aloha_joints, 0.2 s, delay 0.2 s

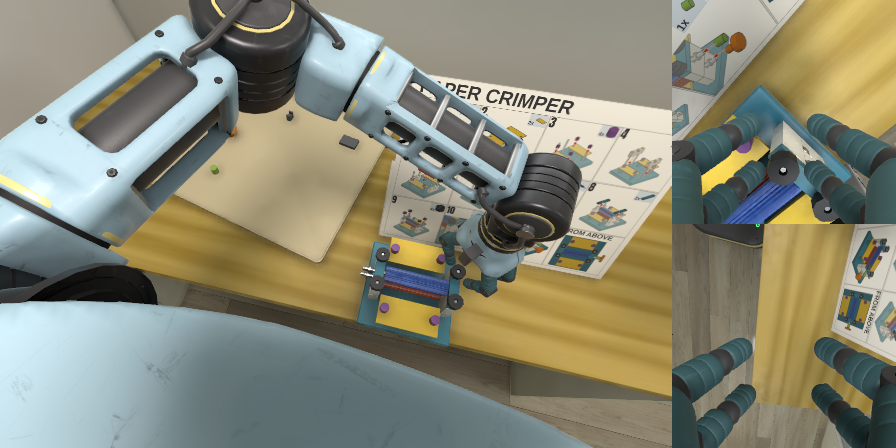R joints 101 91 -75 130 107 -109 28, 323 -342 305, 0 0 -100, 97 24 0, 40, tips 19 -28 131, 19 28 131, -19 28 131, -19 -28 132. L joints 94 -7 -109 91 -90 69 -32, 351 -124 100, 6 -5 -100, -64 -77 0, 29, tips 19 23 131, 19 -23 131, -19 -21 130, -19 23 131. Torso joints 759. Base. Head 19 63. Camera 112 18 598, 43 15 -89, 33 -94 0
[1.645, -0.114, -1.894, 1.591, -1.574, 1.196, -0.562, 0.26, 0.019, 0.023, 0.131, 0.019, -0.023, 0.131, -0.019, -0.021, 0.130, -0.019, 0.023, 0.131, 1.763, 1.585, -1.317, 2.272, 1.864, -1.911, 0.492, 0.36, 0.019, -0.028, 0.131, 0.019, 0.028, 0.131, -0.019, 0.028, 0.131, -0.019, -0.028, 0.132, 0.759, 0.000, 0.000, 0.000, 0.336, 1.101]

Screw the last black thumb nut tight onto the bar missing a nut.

[1.678, -0.124, -1.914, 1.593, -1.546, 1.255, 0.484, 0.24, 0.019, 0.020, 0.131, 0.019, -0.020, 0.131, -0.019, -0.020, 0.131, -0.019, 0.020, 0.131, 1.766, 1.583, -1.314, 2.270, 1.868, -1.916, 0.493, 0.35, 0.019, -0.028, 0.131, 0.019, 0.028, 0.131, -0.019, 0.028, 0.131, -0.019, -0.028, 0.132, 0.757, 0.000, 0.000, 0.000, 0.336, 1.101]
